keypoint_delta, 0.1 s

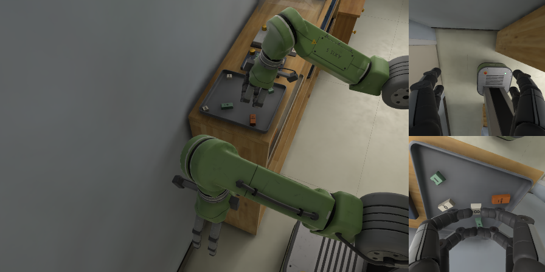R 65 700 611, -31 95 6, -15 1 -99, 11, tips 18 -14 131, 18 14 131, -18 7 129, -18 -6 129. L -33 687 248, 0 100 0, 43 0 90, 126, tips 18 74 147, 18 -74 147, -18 -74 147, -18 74 147. Base. Camera 749, -8 82 56, 100 9 0

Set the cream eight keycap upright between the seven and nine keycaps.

R498499498512501509504501535t500504498i500494498m500498499r500502499 L500500500 B500500500
